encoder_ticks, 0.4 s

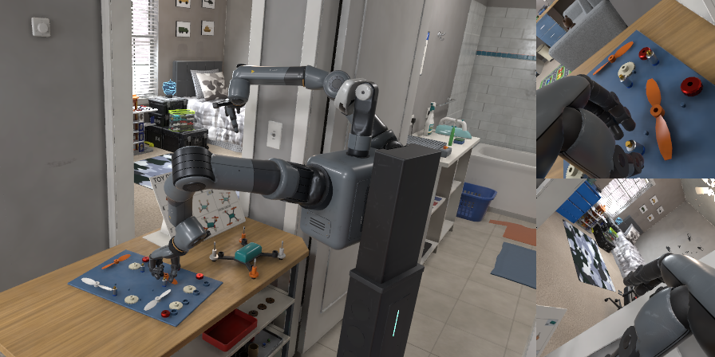R joints 142 21 -133 58 -76 70 -110, 686 -26 470, 24 -36 -90, 86 -36 37, 96, tips 17 -13 122, 29 106 123, 6 107 125, -18 107 121. L joints 82 101 -120 120 -151 37 -83, 429 407 44, 1 2 -100, -93 -38 -2, 26, tips 17 -25 123, 25 -68 124, 6 -68 124, -13 -40 67. Torso joints 634. Base. Camera -689 1024 828, 70 -64 -32, -65 -75 8
3658,2291,530,2710,1189,2849,795,96,17,-13,122,29,106,123,6,107,125,-18,107,121,2982,3202,678,3412,332,2474,1099,26,17,-25,123,25,-68,124,6,-68,124,-13,-40,67,634,0,0,2048

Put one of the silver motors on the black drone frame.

3658,2292,530,2710,1189,2849,795,96,17,-13,122,29,106,124,6,107,125,-18,107,121,2965,3181,681,3402,307,2476,1132,26,17,-25,123,25,-68,124,6,-68,124,-13,-41,67,634,0,0,2048
